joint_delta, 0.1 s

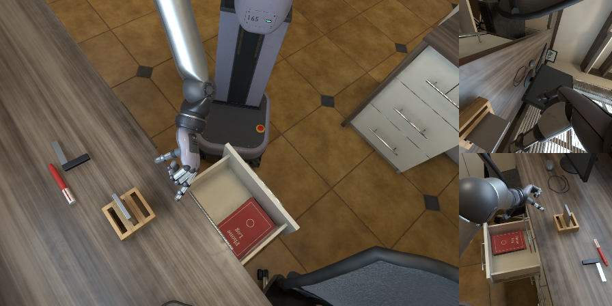R joints 139 17 20 107 34 40 -109, 621 -166 514, 52 -61 -59, 79 60 7, 61, tips 13 -11 103, 13 89 104, 5 37 63, -9 34 56. Torso joints 674. Camera 797 -73 1086, -41 5 -91, -11 99 11

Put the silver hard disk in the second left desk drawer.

R465551462492323516508499t500500500i500500500m500500500r500500500
